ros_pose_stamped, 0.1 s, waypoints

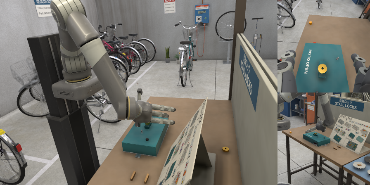R 459 24 113, -11 82 -56, 99 14 2, 152, tips 0 -91 176, 30 124 157, 0 90 178, -30 124 157. Base. Camera 874 -759 599, -47 80 -38, 88 47 -10
pose: {position: {x: 0.4594, y: 0.0239, z: 0.1132}, orientation: {x: -0.576, y: -0.668, z: -0.314, w: 0.350}}
gripper: {position: 0.1523}
thumb: {thumb_x: 0.0000, thumb_y: -0.0914, thumb_z: 0.1763}
index: {index_x: 0.0303, index_y: 0.1243, index_z: 0.1569}
middle: {middle_x: 0.0000, middle_y: 0.0898, middle_z: 0.1779}
ring: {ring_x: -0.0303, ring_y: 0.1244, ring_z: 0.1569}
base: {forward: 0.0000, left: 0.0000, turn_left: 0.000}

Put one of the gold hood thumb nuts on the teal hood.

pose: {position: {x: 0.4594, y: 0.0236, z: 0.1138}, orientation: {x: -0.576, y: -0.680, z: -0.301, w: 0.341}}
gripper: {position: 0.1347}
thumb: {thumb_x: 0.0000, thumb_y: -0.0804, thumb_z: 0.1753}
index: {index_x: 0.0303, index_y: 0.1235, index_z: 0.1578}
middle: {middle_x: 0.0000, middle_y: 0.0778, middle_z: 0.1779}
ring: {ring_x: -0.0303, ring_y: 0.1235, ring_z: 0.1577}
base: {forward: -0.0006, left: 0.0000, turn_left: 0.000}
